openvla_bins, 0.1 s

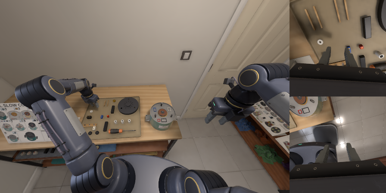R 295 103 407, 0 68 74, 99 8 -7, 48. L -403 73 783, 0 68 73, 95 22 -20, 37. Base. Camera 1592, 0 -68 -74

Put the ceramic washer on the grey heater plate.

128 128 128 128 128 128 110 113 131 135 128 124 123 86 128 128 128
